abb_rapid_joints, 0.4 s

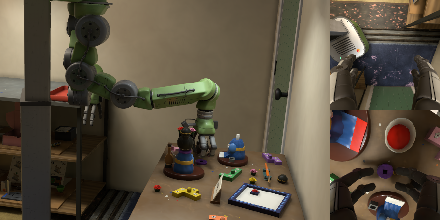R joints 16 -13 70 45 135 128 27, 501 -305 835, 0 0 -100, -3 100 0, 43, tips 18 -30 131, 18 29 131, -18 29 131, -18 -29 131. L joints 72 -29 33 104 52 -137 -135, 174 461 774, 0 0 -100, 42 91 0, 126, tips 18 74 147, 18 -74 147, -18 -74 147, -18 74 147. Torso joints 696. Base. Camera -90 -1779 1385, 27 93 -23, 96 -27 6
T_ROB_R: MoveAbsJ [16.1,-13.2,70.3,45.3,135.1,128.0,26.7], vmax, fine, tool0;
T_ROB_R: g_MoveTo 42.8;
T_ROB_R: Set_thumb [18.4,-29.5,131.1];
T_ROB_R: Set_index [18.4,29.3,130.7];
T_ROB_R: Set_middle [-18.4,29.3,130.7];
T_ROB_R: Set_ring [-18.4,-29.3,130.7];
T_ROB_L: MoveAbsJ [71.8,-28.8,32.8,104.1,52.2,-137.2,-134.6], vmax, fine, tool0;
T_ROB_L: g_MoveTo 126.1;
T_ROB_L: Set_thumb [18.4,74.0,146.6];
T_ROB_L: Set_index [18.4,-74.1,146.5];
T_ROB_L: Set_middle [-18.4,-74.1,146.5];
T_ROB_L: Set_ring [-18.4,74.0,146.5];
Set_torso [695.8];
Set_base [0.0,0.0,0.0];

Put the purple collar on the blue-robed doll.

T_ROB_R: MoveAbsJ [16.0,-11.8,63.5,47.0,139.3,121.4,32.6], vmax, fine, tool0;
T_ROB_R: g_MoveTo 43.2;
T_ROB_R: Set_index [18.4,29.2,130.1];
T_ROB_R: Set_middle [-18.4,29.2,130.1];
T_ROB_R: Set_ring [-18.4,-29.2,130.1];
Set_base [0.1,-0.3,0.0];
